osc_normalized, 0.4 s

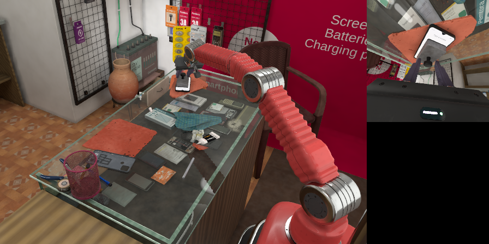R 788 -506 58, 46 -48 -75, 72 69 1, 46. Camera 124 761 772, 37 -73 -58, -88 -48 4

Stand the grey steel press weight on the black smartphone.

[-0.064, 0.066, 0.195, 0.000, 0.000, 0.000, 0.20]
